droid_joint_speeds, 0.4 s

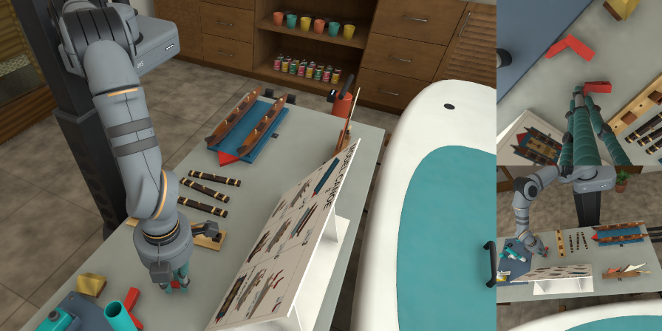R joints 62 -28 73 74 -10 40 44, 494 -390 18, -1 1 -100, -100 -1 1, 24. Torso joints 819. Base. Camera 769 -628 685, -31 66 -68, 90 44 2

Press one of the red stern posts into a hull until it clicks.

[-0.01, 0.01, 0.03, -0.03, 0.00, 0.00, 0.00, 1.00, 0.000, 0.000, 0.000, 0.000]
